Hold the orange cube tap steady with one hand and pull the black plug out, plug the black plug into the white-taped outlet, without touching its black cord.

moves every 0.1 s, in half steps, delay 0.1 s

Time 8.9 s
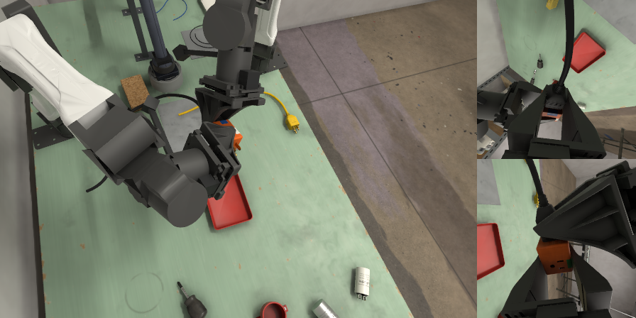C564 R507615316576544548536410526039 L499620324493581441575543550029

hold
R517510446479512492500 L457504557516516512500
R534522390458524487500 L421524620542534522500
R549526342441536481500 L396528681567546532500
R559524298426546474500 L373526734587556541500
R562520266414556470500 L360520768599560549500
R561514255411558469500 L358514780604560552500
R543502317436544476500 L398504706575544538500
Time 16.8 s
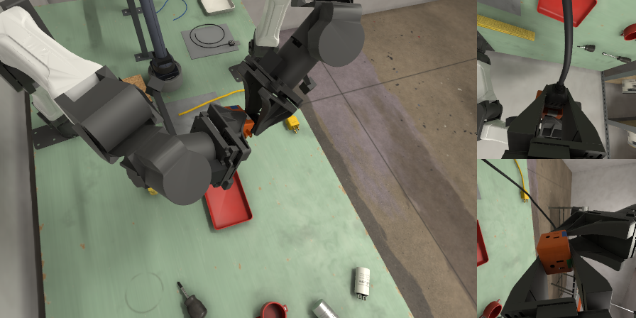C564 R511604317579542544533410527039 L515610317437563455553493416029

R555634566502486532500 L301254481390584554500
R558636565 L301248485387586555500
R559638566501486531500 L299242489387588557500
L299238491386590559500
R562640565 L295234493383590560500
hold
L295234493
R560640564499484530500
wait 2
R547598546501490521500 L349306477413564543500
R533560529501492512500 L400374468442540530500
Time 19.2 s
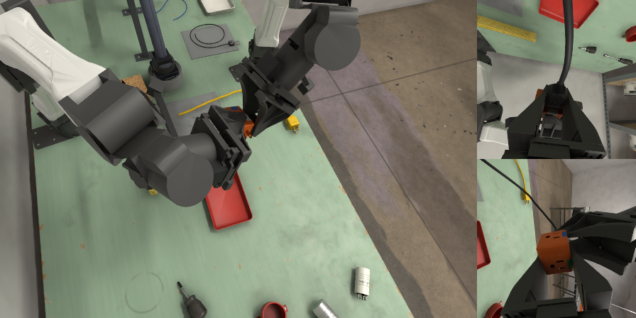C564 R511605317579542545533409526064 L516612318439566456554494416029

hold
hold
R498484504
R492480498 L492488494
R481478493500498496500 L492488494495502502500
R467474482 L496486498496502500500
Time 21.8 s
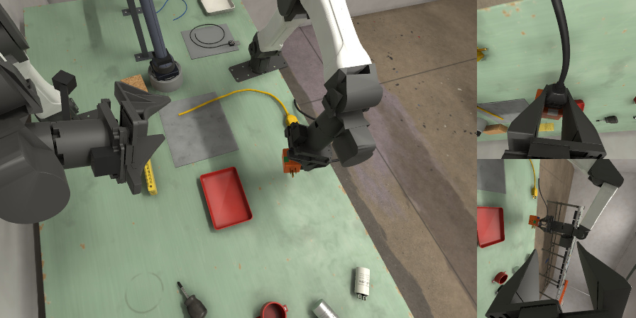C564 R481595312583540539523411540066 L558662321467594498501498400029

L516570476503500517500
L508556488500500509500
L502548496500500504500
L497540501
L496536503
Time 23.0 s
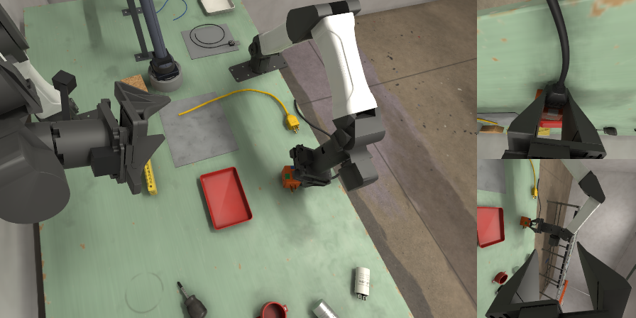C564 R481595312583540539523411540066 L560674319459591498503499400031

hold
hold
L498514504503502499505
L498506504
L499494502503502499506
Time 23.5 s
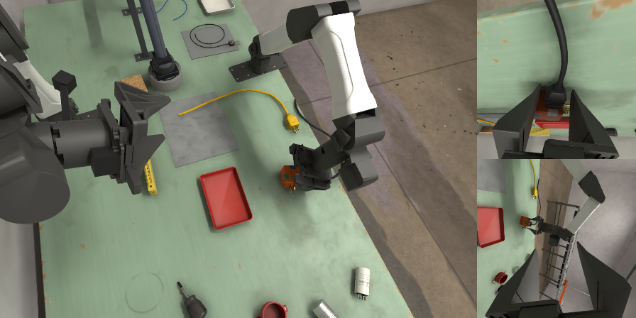C564 R481595312583540539523411540066 L560675319459591499502500400051

L502470501500500500500
L504446497498500499509
L501426503490500498500
L504408511481500493504
L502394523469502490500
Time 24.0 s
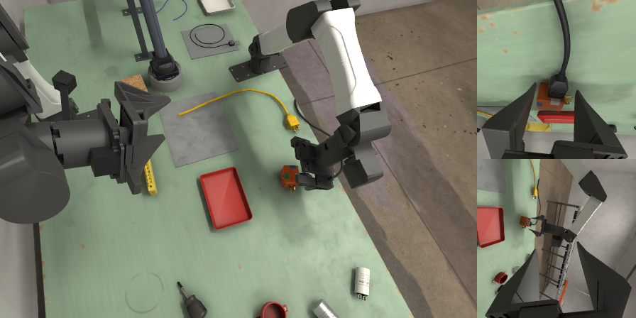C564 R481595312583540539523411540066 L560663321460592496503497400070

L502396532466500488500
L503420535474500490500
L503448526481500493500
L501476516
hold
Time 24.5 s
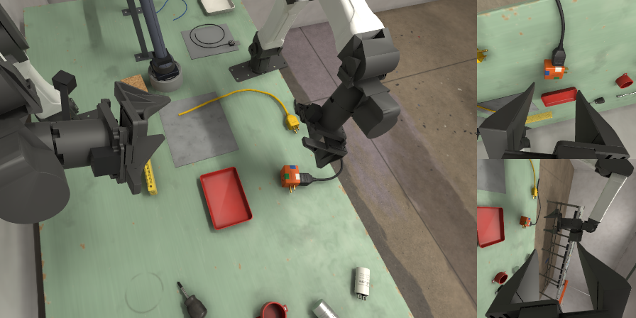C564 R481595312583540539523411540066 L561647326466592478502477403070

hold
hold
hold
hold
hold
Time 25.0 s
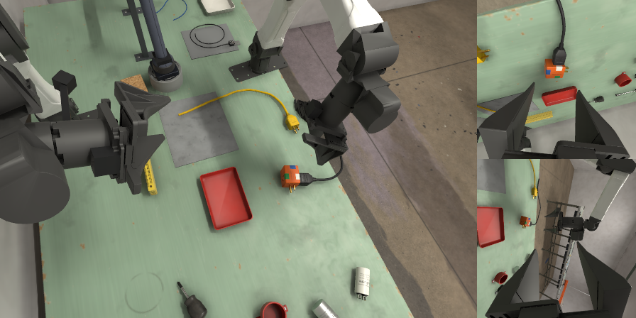C564 R481595312583540539523411540066 L561647326466592478502477403070

hold
hold
hold
hold
hold
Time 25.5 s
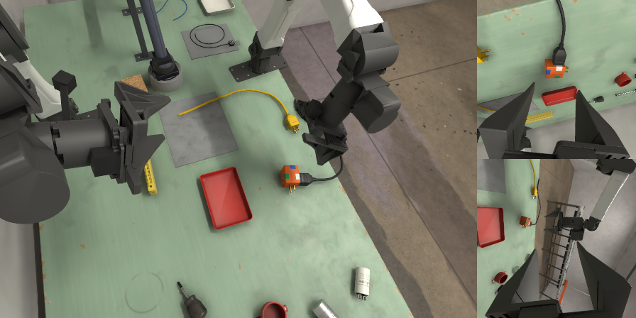C564 R481595312583540539523411540066 L561647326466592478502477403070

done
